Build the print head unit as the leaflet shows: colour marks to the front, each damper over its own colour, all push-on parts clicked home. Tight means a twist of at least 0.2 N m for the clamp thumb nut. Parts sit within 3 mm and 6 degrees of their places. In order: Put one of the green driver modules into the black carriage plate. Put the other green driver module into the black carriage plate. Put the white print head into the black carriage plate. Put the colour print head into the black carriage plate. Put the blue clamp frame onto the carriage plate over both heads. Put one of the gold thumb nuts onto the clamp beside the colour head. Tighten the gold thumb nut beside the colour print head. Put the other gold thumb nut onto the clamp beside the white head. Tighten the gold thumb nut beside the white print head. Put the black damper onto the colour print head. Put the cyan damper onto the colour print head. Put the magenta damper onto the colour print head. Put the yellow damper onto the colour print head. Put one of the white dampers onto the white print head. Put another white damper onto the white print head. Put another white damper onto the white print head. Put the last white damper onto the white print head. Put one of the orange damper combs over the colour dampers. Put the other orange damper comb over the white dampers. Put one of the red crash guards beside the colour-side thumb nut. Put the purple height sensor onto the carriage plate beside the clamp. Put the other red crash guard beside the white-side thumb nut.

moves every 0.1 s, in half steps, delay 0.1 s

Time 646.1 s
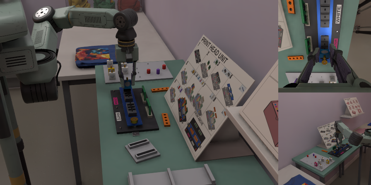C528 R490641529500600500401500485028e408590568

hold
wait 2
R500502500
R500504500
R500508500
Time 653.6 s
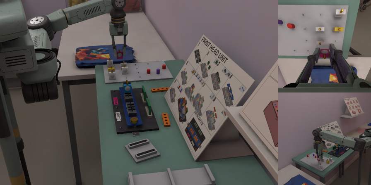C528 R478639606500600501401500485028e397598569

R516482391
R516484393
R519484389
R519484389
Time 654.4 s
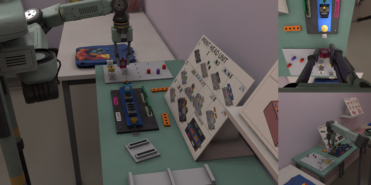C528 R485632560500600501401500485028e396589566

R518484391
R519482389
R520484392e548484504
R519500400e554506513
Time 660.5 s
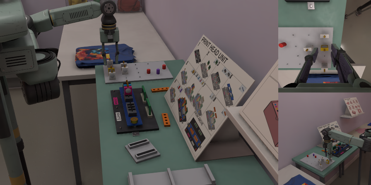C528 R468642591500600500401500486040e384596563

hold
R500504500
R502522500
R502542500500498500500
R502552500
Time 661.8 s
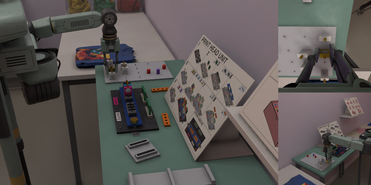C528 R468653591500600500401500485029e383602565

R500476500
R500450498
R505432487
R510430471
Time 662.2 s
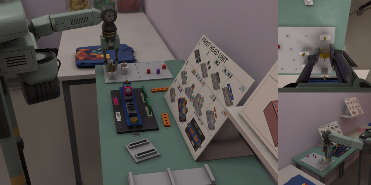C528 R469646591500600500401500485028e383597564

R517438448
R523450427
R529464408
R533474401
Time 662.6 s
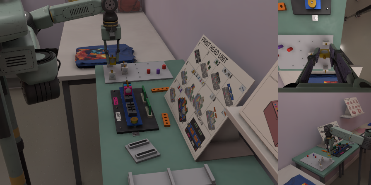C528 R472634578500600501401500485028e386590562

R534478395e523468497
R534478395e527464495
R533478397e538482506
R535478397e550500516
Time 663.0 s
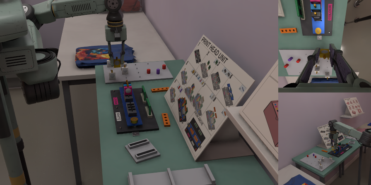C528 R479629556500600501401500485028e392584562

R535480397e556494514
R533480397e566498516
R533484399e569494512
R531498406
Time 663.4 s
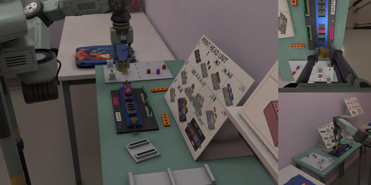C528 R486625534500600501401500485028e406583565

R524522425
R516546452e538520512
R509556477e528548524
R504558491e516550524
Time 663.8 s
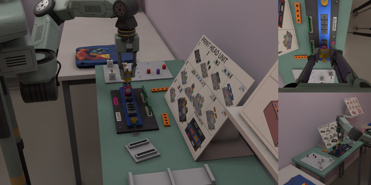C528 R491631521500600500401500485028e415585567

R500550498
R500542500
R500526500
R500510500
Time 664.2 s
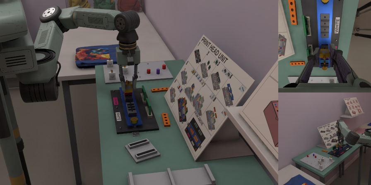C528 R491641520500600500401500485028e416590569

hold
hold
hold
R500504502
R500508502500498498500
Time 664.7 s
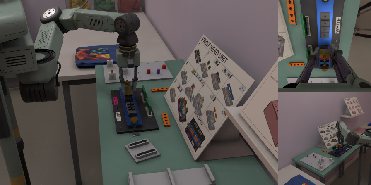C528 R491641520500600500401500485028e416590569

R500510500
R500510500500500500500
R500512500
R500512500
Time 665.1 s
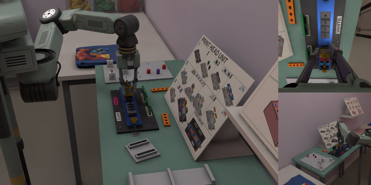C528 R491643520500600500401500485028e415591569

R500512500
R500512500
R500514500
R500518500
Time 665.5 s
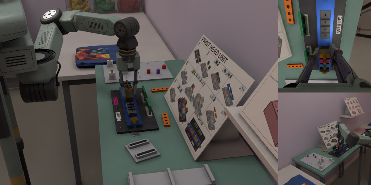C528 R491645520501600500401501485028e415592569

R500522500
R500524500
R502500500
hold
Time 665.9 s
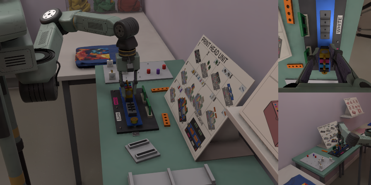C528 R491645520501600501401501485028e415592569

R500500500500500500500
hold
hold
hold
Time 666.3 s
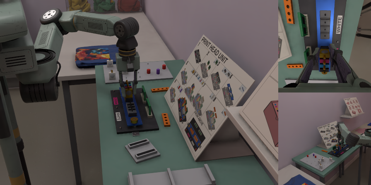C528 R491645520501600500401501485028e415592569

R500500500500500500510
R500500500500500500508
hold
hold
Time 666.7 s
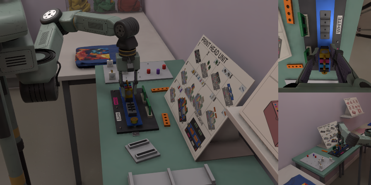C528 R491645520501600500401501485037e415592569

hold
hold
hold
hold
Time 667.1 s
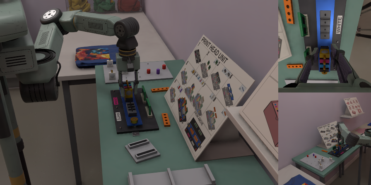C528 R491645520501600500401501485037e415592569

hold
R500476500
R500448502500500500503
R498432512
R494434527
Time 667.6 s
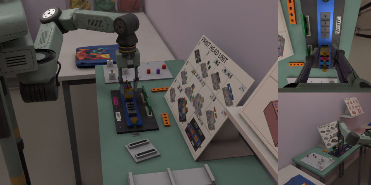C528 R491638520501600500401501485037e414589568

R483460562
R471490592
R464506607e428534502
R462510606500502502500e425504487
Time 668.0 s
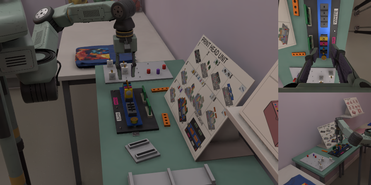C528 R487631535501600500401501485040e403593568

R459510608e426500483
R457510608e433496480
R457510608e441492478
R459510608e454502484
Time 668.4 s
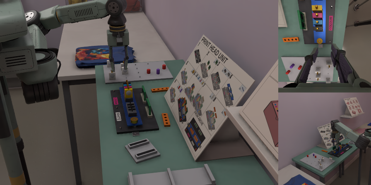C528 R478633558500600499401500486040e389592564

R463518599e468524496
R465528589e474528499
R479538555502502500500
R491542523
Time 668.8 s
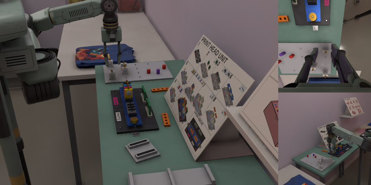C528 R471637577500600499401500486040e383597564

R498532508
R500512502
hold
hold
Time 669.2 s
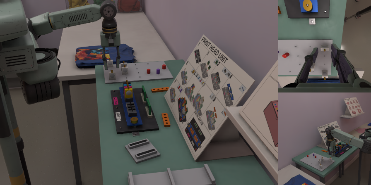C528 R470642579500600500401500487040e383599564

R500522498500498500500
R502544498500496500500
R502552500
R500544500500498500480
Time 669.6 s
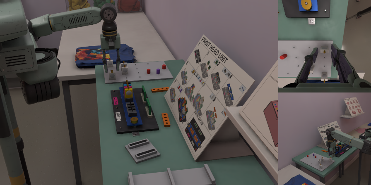C528 R470648579500600500401500485040e382602565

R500528498
R500512500
hold
hold
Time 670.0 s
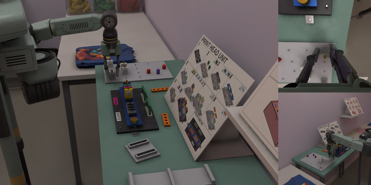C528 R470653579500600500401500484029e382604565

hold
hold
R498476498
R496452489
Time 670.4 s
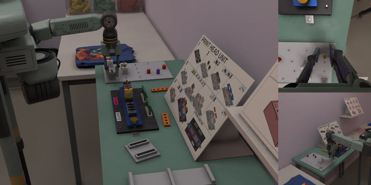C528 R470653579500600500401500484029e382603565

R483452456
R469470420
R463482401
R467486393
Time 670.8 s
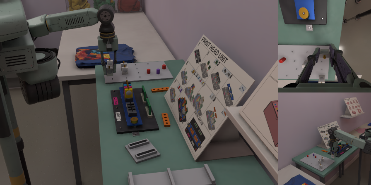C528 R466644567500600501401500484028e376599561

R477488391
R490488388
R508488389e521462498
R526488391
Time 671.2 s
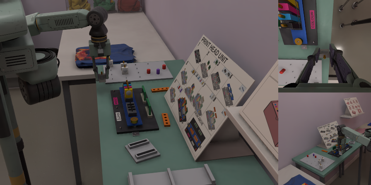C528 R462641544500600501401500484028e375594558

R549488400
R566488409e604464532
R578488416e629482539
R586488422e645502538
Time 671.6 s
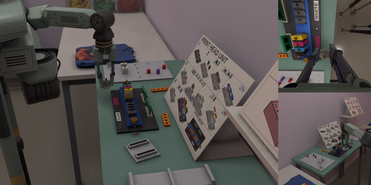C528 R473639524499600501401500484028e396585564

R588490428e642498523
R584494431e640506512
R559510453e596514508
R532526474e553514503
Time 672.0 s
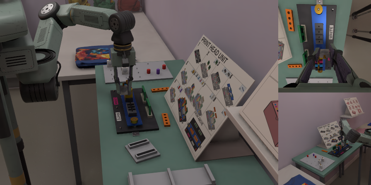C528 R490637509499600500401499484028e424586567

R512524490e518508502
Re504504501
hold
R500500500
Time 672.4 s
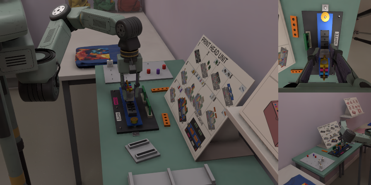C528 R493641507500600500401500484028e426587567

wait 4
R500502500
R500506500
R500510500
R500510500
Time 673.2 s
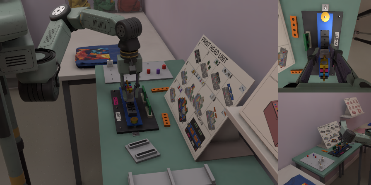C528 R493642507500600500401500484028e426588568

R500510500
R500510500
R500512500
R500512500
